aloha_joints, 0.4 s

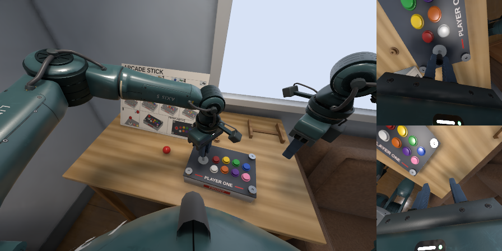R joints 114 70 -106 126 -80 90 16, 355 -279 201, 1 0 -100, 64 -77 0, 45. L joints 98 6 -106 92 -82 74 -54, 407 -46 108, 0 0 -100, -67 75 0, 14. Torso joints 362. Base. Camera 112 2 514, 72 2 -69, 3 -100 0
[1.707, 0.100, -1.854, 1.606, -1.437, 1.297, -0.946, 0.13, 1.989, 1.220, -1.852, 2.202, -1.396, 1.578, 0.271, 0.41, 0.362, 0.000, 0.000, 0.000]

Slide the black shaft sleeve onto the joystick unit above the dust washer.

[1.705, 0.105, -1.856, 1.613, -1.440, 1.294, -0.944, 0.09, 1.989, 1.220, -1.852, 2.202, -1.396, 1.578, 0.271, 0.41, 0.362, 0.000, 0.000, 0.000]
